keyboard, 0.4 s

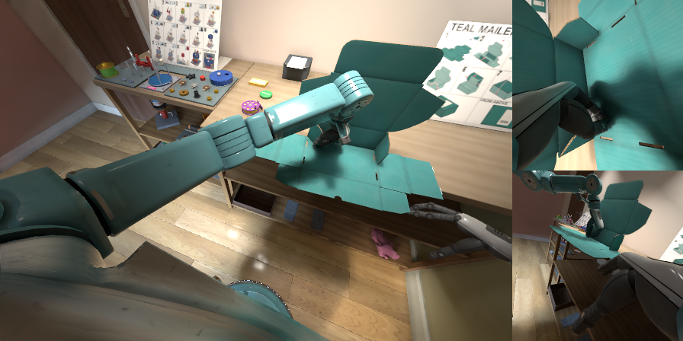R 450 470 133, -51 84 17, -27 -35 90, 96, tips 15 -12 123, 21 104 125, 4 107 125. L 213 413 409, -42 89 20, -87 -33 -36, 0, tips 12 -34 124, 20 -47 124, 5 -47 122. Base. Camera 1231, 0 81 59, 100 0 0

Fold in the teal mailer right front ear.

R> a30 r26 w9 q1 l2
